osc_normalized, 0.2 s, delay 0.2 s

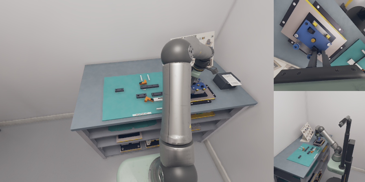R 516 -318 98, 0 0 -100, -72 69 0, 15. Base. Head -9 49. Camera 10 138 660, 65 -10 -75, -15 -99 0

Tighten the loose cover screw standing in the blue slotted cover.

[0.000, -0.006, 0.050, 0.000, 0.000, 0.359, 0.74, 0.000, 0.000, 0.000, 0.000, 0.000]
